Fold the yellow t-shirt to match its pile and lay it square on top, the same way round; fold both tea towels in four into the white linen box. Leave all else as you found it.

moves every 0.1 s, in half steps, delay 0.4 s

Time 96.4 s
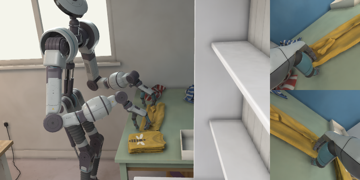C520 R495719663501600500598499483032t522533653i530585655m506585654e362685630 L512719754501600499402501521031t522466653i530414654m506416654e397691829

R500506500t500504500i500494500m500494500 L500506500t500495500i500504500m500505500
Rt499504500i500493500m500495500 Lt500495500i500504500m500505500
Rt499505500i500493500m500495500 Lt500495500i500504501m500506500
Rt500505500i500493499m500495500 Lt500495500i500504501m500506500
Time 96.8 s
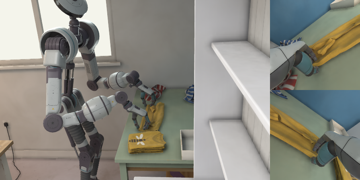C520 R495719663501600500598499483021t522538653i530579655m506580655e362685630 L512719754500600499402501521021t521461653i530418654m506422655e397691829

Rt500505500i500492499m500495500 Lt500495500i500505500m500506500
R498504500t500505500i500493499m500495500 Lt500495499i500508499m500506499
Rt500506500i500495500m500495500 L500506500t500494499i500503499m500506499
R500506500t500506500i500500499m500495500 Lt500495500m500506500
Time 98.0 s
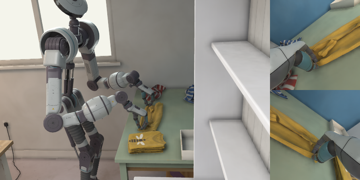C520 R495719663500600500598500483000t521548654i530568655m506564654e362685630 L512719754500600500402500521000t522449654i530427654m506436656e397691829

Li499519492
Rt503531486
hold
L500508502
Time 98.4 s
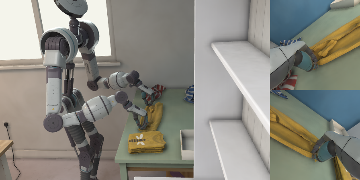C520 R495719663500600500598500483000t522551653i532568655m506564654e362685630 L512719754500600500402500521000t522448653i530428654m506438654e397691829

hold
L500506502
hold
hold
hold
R500506500
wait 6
R502498500500500500500 L502498500
R504486499 L504486499502500500500
R507474496500500498500 L508474498502500498500
R509468496499502496500 L510466498
R508466498499502496500 L508466498500500498500
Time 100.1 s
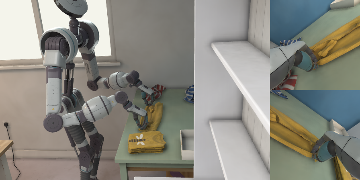C520 R495719663500600500598500483000t522551653i532567655m506564654e362686630 L512719754500600500402500521000t522448653i529428654m506438654e397691829

R508464498 L508464498499500496500
R508466498500500498500 L508468498
R508472498500500498500 L506474499500500498500
R504480499500500498500 L504480499500500498500
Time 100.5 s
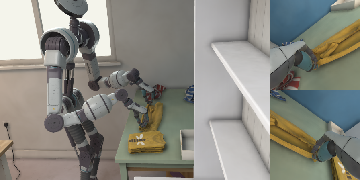C520 R497713662503600500598497482000t522551653i532567655m506564654e364685629 L513713754502600500402502521000t522448653i529428654m506438654e400692829

R502484498 L504482499
R500490498 L502490500
R502496500
hold
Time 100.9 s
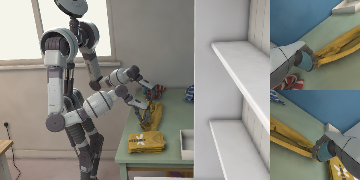C520 R499706662504600499598496482000t522551653i532567655m506564654e366685628 L515706753504600499402504521000t522448653i529428654m506438654e403692828

hold
L500500500
hold
R500498500500502498500 L502496500500500498500
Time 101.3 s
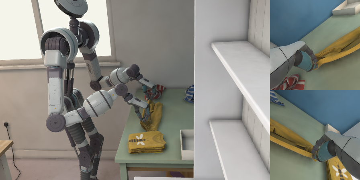C520 R499705662504600499598496482000t522551653i532567655m506564654e367685628 L515705753504600499402504521000t522448653i529428654m506438654e404692828

R506484499 L510482498
R512468497500502498500 L516468496499500496500
R519454494499504496500 L523454495499502496500
R519448494499504496500 L527450494499502496500
R519444494499504494500 L533444493499502496500
R521446493499504494500 L533446493499504496500
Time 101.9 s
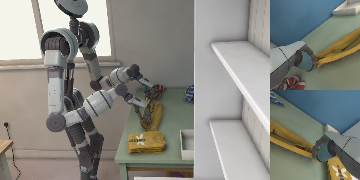C520 R500703662505600499598494481000t522551653i532567655m506564654e369685628 L517702753506600499402506521000t522448653i529428654m506438654e406692827

R519448494499504496500 L533446491499504494500
R519446494499504496500e539492491 L535446492499502494500
R519448494499504496500 L537448490499502494500
R519450492499504494500 L539450489499504494500
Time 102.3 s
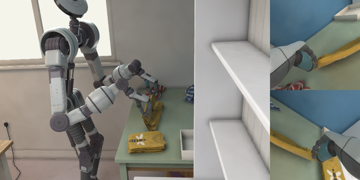C520 R504691660509600498597491478000t522551653i532567654m506564654e375685628 L523691751509600498403509522000t522448653i529428654m506438654e416691825

R519452494499506496500 L539452489499506496500
R517452494499508496500 L541452491497508497500
R517452494497510497500 L542452488497508497500
R515454493497510497500 L542454486499510496500
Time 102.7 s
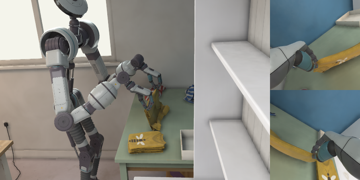C520 R508680659512599497596487475000t522551653i532567654m506564654e383684627 L530680749513599497404513524000t522448653i529428654m506438654e427690822

R514454491497510497500 L543454482499510494500
R514456491499512496500 L545456482497510495500
R514456491499512496500 L545458480497512497500
R512458491497510497500 L545458480497512497500
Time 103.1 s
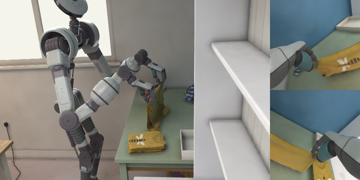C520 R512670657515599495594484470000t521551653i532567654m506564654e392683629 L539670747515599495406516529000t522448653i529428654m506438654e439686820

R514460491497510497500 L545460480497510497500
R513462493497510497500 L546460477497510497500
R513462493497510497500 L548462477499510494500
R513464493499510496500 L548464475499510494500
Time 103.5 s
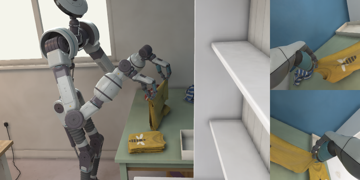C520 R515661655518598493591481463000t521551653i532567654m506564654e400682630 L549660743517598493409519537000t522447653i529428654m506438654e451682817

R512466491499512496500e533488501 L548466475497512497500
R513468493497512497500 L550466474497512497500
R515470495497512497500 L552470474497512495500m501510495
R516474496500514498500 L552472474497514497500
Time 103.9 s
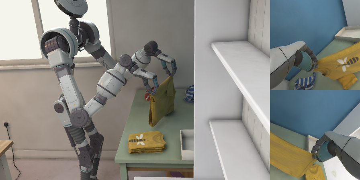C520 R518652654519598490587478457000t521551653i532567654m506564654e407680631 L559652738520598491412522543000t522447653i529428654m506438654e461677813

R514474499500516498500 L551474472498516498500
R516474498498516498500 L553474470498516498500
R516476496498516498500 L552476468500516498500
R514476497498516500500 L552476466499518496500
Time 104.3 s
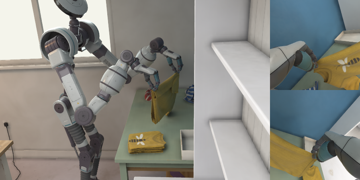C520 R521646652521597487583475449000t521551653i532566654m506564654e414677632 L569646732521597488417524550000t523447653i529428654m506438654e471671809

R514478497500516500500 L549476464497516497500
R514478497500516498500 L547480465498516498500
R514480497498516498500 L549480462498516498500
R514480497498516498500 L551482462498516498500
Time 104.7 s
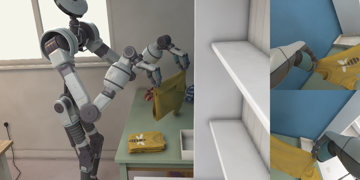C520 R524640651520597484576474440000t521551653i532566654m506564654e423675635 L580640725520597485424525560000t523447653i529428654m507438655e481663804

R514482497500516498500e532504552 L550482460498516498500
R512484499500516500500e532518585 L550484458498516498500
R512486499498516500500e529514584 L548486460498514498500
R512486499498516498500e526504560 L548486460497514497500
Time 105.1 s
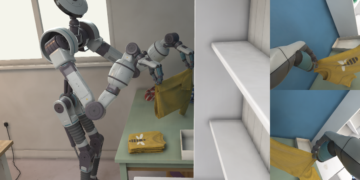C520 R527636651519596481568473432000t521551653i532566654m506564654e430672638 L591636717518597482432526568000t523447653i529428654m507439654e489654798

R510490498498514498500e521500547 L545488461499514496500
R507494496498512500500e517500537 L537494465500512498500
R508494498498510500500e514496528 L530494471500510498500
R506496499498508498500e508498519 L522496481
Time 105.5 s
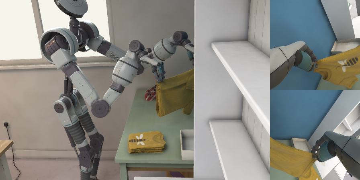C520 R529633650517596479560473424000t521552653i532566654m506564654e436674653 L601632709516596479440527575000t523447653i529428654m507439654e497645790

L510498492500502498500
hold
R498498500500500500500
hold
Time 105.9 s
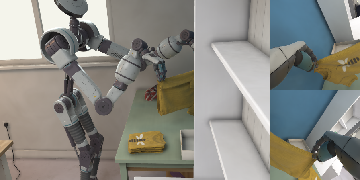C520 R531631649515596477553473420000t521552653i532566654m506564654e439674660 L609631702515596478447527580000t523447653i529427654m507439654e501638784

hold
R500502500
hold
hold
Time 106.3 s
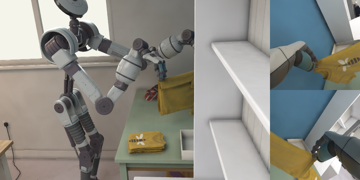C520 R531631650516596477552472420000t521552653i532566654m506564654e439674660 L609631701516596477447528580000t523447653i529427654m507439654e501638784

hold
hold
hold
hold
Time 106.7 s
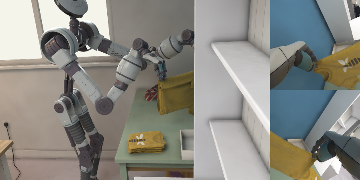C520 R531631650516596477552472420000t521552653i532566654m506564654e439674660 L609631701516596477447528580000t523447653i529427654m507439654e501638784

hold
hold
hold
hold
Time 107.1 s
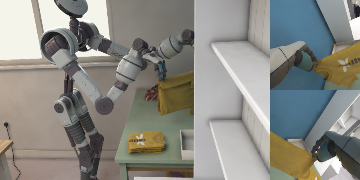C520 R531631650516596477552472420000t521552653i532566654m506564654e439674660 L609631701516596477447528580000t523447653i529427654m507439654e501638784

hold
hold
hold
hold
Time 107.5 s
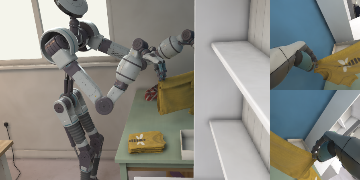C520 R531631650516596477552472420000t521552653i532566654m506564654e439674660 L609631701516596477447528580000t523447653i529427654m507439654e501638784

R494508510 L495508507
R488516519 L489518517500502500500
R484524528 L483528526498502502500
R483526533500500502500e479520527 L481528533
R479530535 L479530533
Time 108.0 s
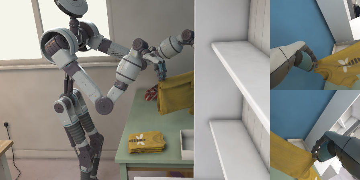C520 R531632650516596477552472420000t521552653i532566654m506564654e438674660 L609631701516596477447528580000t523447653i529427654m507439654e501638784

R479530535 L479534533
R479530533 L476534532
R478532532 L476532532
R477534534 L479534533
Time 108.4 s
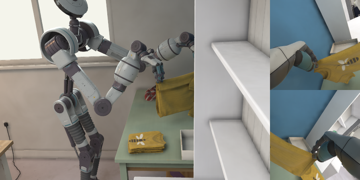C520 R527637657515596477553472420000t521552653i532566654m506564654e434679665 L605637708515596477447528580000t523447653i529427654m507439654e497644790

R477532534 L479534533
R479532533 L479532533
R478532532502500502500 L479532533
R479534533 L478532532
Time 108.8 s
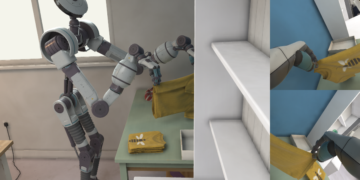C520 R523644664515596477553472420000t521552653i532566654m506564654e428683669 L600644714515596477447528580000t523447653i529427654m507439654e492651796

R478534532 L479534533
R478532532 L479534533
R476532532 L478532532
R479532533e467514509 L478532532
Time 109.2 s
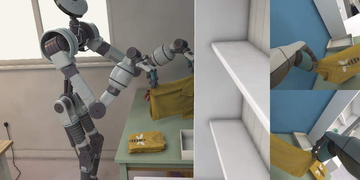C520 R518651671515596478553473419000t521552653i532566654m506564654e421687673 L596651721515596477447528580000t523447653i529427654m507439654e487657802

R478534532e467514507 L479536533
R478534532e470514511 L478534532502502502500
R478536532502500502500e469514515 L478536532
R480532531 L478532532502500502500
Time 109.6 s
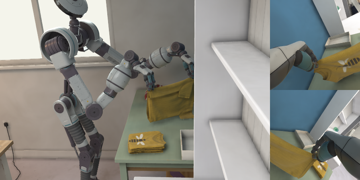C520 R513658678515596478553473419000t521552653i532566654m506564654e414690676 L591658728515596477447528580000t523447653i529427654m507439654e481662808

R480532531502500502500 L481532533
R478534532502500502500 L478536532502500502500
R478534532502500502500 L480534531e473518516
R482530529 L482530529500500502500
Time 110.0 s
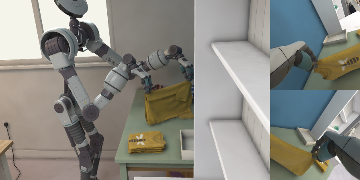C520 R509665684514597478553474419000t521552653i532566654m506564654e408693679 L587665735515596478447527581000t523447653i529427654m507439654e475666814

R483528526502500502500 L483528524500500502500
R486524522 L486524520502500502500
R489516517 L489516517
R494510508 L494510510
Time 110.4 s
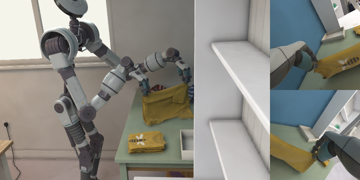C520 R505672691514597479553475419000t521552653i532566654m506564654e401695682 L583672742514597478447526581000t523447653i529427654m507439654e469670818

hold
hold
hold
hold
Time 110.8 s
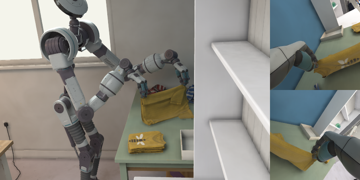C520 R502676695513597480553476419000t521552653i532566654m506564654e397696684 L580676745513597479447524581000t523447653i529428654m507439654e466671821

hold
hold
hold
hold
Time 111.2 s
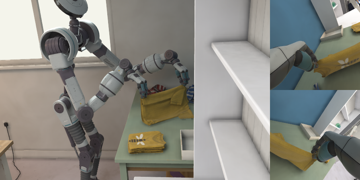C520 R502676694513597480553476419000t521552653i532566654m506564654e397696684 L580676745513597480447524581000t523447653i529428654m507439654e466671821

hold
hold
hold
hold
hold
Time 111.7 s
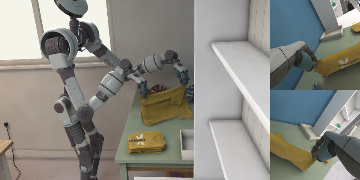C520 R502676694513597480553476419000t521552653i532566654m506564654e397696684 L580676745513597479447524581000t523447653i529428654m507439654e466671821

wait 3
R503502495500502500500 L506502490500502502500
R508506490 L512506481502502502500
R511510485502504502500 L517510474502504502500
R513514483e505498493 L516516472502504502500
R513516483502504502500e505498493 L518514471502504502500
R512518481502504502500e503500495 L518516471504504501500
R512522481505504503500e500500498 L516522472504504501500
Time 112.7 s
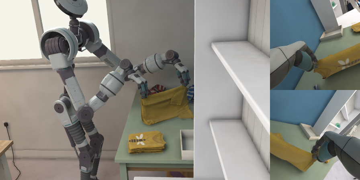C520 R504677693512597481552477418000t521552653i532566654m506564654e398696684 L582678742512597480448523582000t524447653i529428654m507439654e469670818

R512526481 L517526474504502501500
R512526481504502501500 L516526478504500501500
R511530483504502501500 L514530478505500503500
R511530485504500501500 L512530481
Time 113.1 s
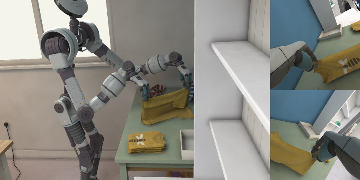C520 R506681689510598483550480416000t521552653i532566654m506564654e398696683 L586682736510598482450520584000t524447653i529428654m507439654e473668813

R513532483502500502500 L512530481502502502500
R513532483503502503500 L512534481504502501500
R513530483505502503500 L514530478504502501500
R512530481507500503500 L516530478505500503500
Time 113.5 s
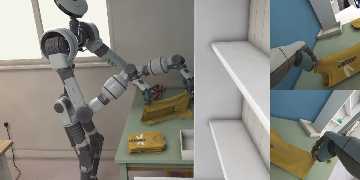C520 R509687685509599485549483415000t521552653i532566654m506564654e397696682 L589687731508599485450517585000t524447653i529428654m507439654e476667808

R512530479507500503500e497500488 L513530477507500505500
R513528477507500503500 L513528477509500504500
R515526476507500505500 L517526476509500502500
R516528478509500504500 L517528474509502504500
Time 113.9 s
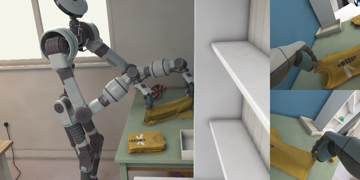C520 R511694682506599489549487414000t521552653i532566654m506564654e396696682 L592694727506599488451513586000t524447653i529428654m507439654e478666804

R516526478509502504500 L515526476507502505500
R514522478507502503500 L516522478507500503500
R512520481505500503500 L512522479507500503500
R511516483505500503500 L511516483507500503500
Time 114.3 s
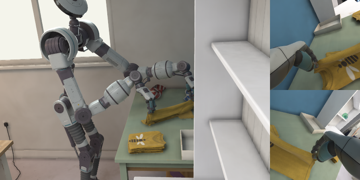C520 R514700677503600494549494413000t521552653i532566654m506564654e397696680 L595701722503600494451506587000t524448653i529428654m507439654e483662797

R510512488504500501500 L510510488
L505506493502500500500
R500502498
hold
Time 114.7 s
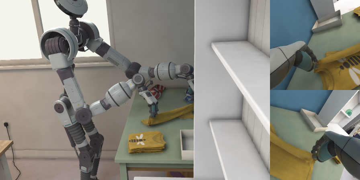C520 R516705673500600499549499413000t521552653i532566654m506564654e398696679 L597705719500600499451501587000t524448653i529428654m507441654e486659791

hold
hold
hold
hold
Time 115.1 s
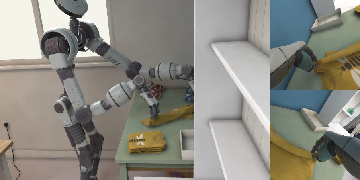C520 R517705672500600500549500413000t521552653i532566654m506564654e398696679 L598706718500600500451500587000t524448653i529428654m507441654e487658790

R500500500
hold
R500496500 L500496500
R500488500498500500500 L500486500498500500500
R500478500498500498500 L500476500496500499500
R500470500495500497500 L500468500495500497500
R498466500493500497500e510498490 L500466500495500497500
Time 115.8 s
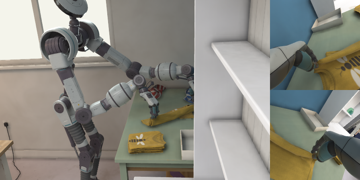C520 R517705672500600500549500413000t521552653i532566654m506564654e398696679 L598706718500600500451500587000t524448653i529428654m507441654e487658790

R500464500493500497500e511496487 L500462500493500497500
R502464498495500497500e514496491 L502462500493500497500
R503462495 L503462497
R503464495 L505466495
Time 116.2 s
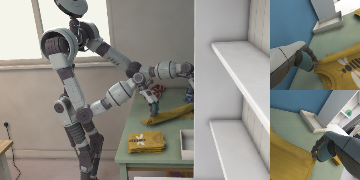C520 R517699672502600496549496413000t521552653i532566654m506564654e400695678 L598699717502600497451504587000t524447653i529428654m507441654e487658792

R505466493 L506468492
R505474493 L506472490
R505480493 L505480493
R505484495 L505484495
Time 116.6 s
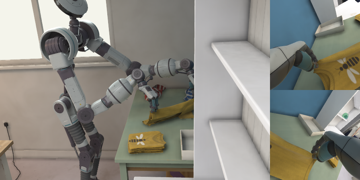C520 R517692671503600494549493413000t521552653i532566654m506564654e403694677 L599692717503600494451507587000t524447653i529428654m507441653e487658793

L502492498
hold
hold
hold
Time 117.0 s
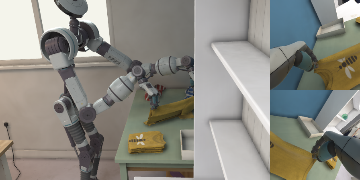C520 R518687670503600494549493413000t521552653i532566654m506564654e406693677 L600687715503600494451507587000t524447653i529428654m507441653e489655792

hold
hold
hold
hold
hold
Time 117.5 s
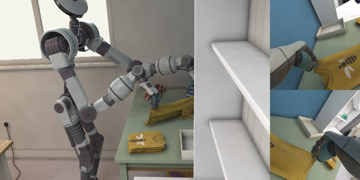C520 R519687670503600494549493413000t521552653i532566654m506564654e406693677 L600686715503600494451507587000t524447653i529428654m507441653e489655791

hold
R495492507498500498500 L495492507498500498500
R489484515495502497500 L491484514495500497500
R483476522493502495500 L487478523495500495500
R481476527493500495500 L484476528495500495500
R480476529493500497500 L480476531493500495500
R480478529493500497500e500500502 L478480532493500497500
R480480531 L478482532496500499500
